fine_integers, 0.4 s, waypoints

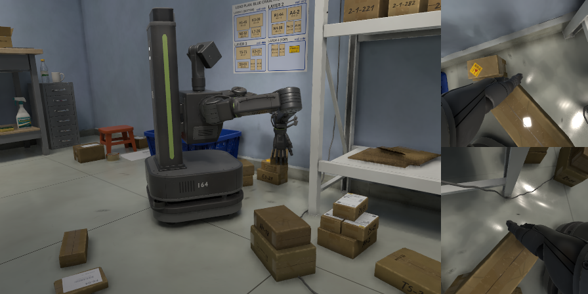R 472 -49 260, 32 63 -71, -31 -63 -71, 24, tips 58 73 73, 26 107 93, 5 114 99, -17 107 95, -38 91 82. L 513 27 260, -36 -61 -71, -36 -61 71, 24, tips 58 -74 73, 27 -107 94, 5 -113 99, -17 -107 94, -38 -91 81. Base. Camera -305 -1542 673, 28 93 -22, 96 -29 -3
47174,-4889,26018,-23026,5456,-2332,2421,5772,7345,7267,2648,10690,9332,462,11362,9913,-1718,10694,9470,-3808,9098,8187,51306,2708,26039,22902,-6166,-2563,2407,5756,-7357,7282,2660,-10707,9359,459,-11340,9917,-1733,-10706,9447,-3811,-9114,8130,0,0,0

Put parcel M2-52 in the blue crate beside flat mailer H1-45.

47148,-1106,33265,-22336,7650,-3343,2056,5798,7330,7267,2560,10009,9725,458,11210,10010,-1688,10451,9615,-3649,8457,8561,52030,4898,33240,22178,-8251,-3528,2002,5783,-7342,7280,2600,-10069,9747,469,-11182,10012,-1721,-10442,9618,-3712,-8322,8625,-3,-1,2
